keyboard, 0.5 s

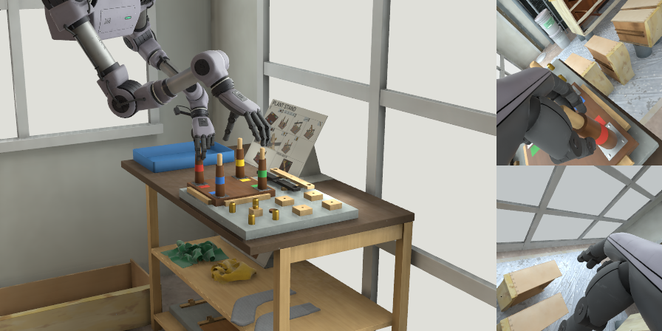R -7 481 2013, 0 100 0, 93 0 -36, 96, tips 15 -12 123, 26 105 124, 5 106 125, -16 106 122, -40 102 103. L -183 708 2708, -1 100 1, -24 -2 97, 34, tips 15 -22 124, 23 -71 126, 5 -71 125, -11 -41 62, -27 -37 57. Base. Camera 1716, 0 27 96, 100 0 0

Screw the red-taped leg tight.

L> w1 q44 ring 0 0 1 little 0 0 2
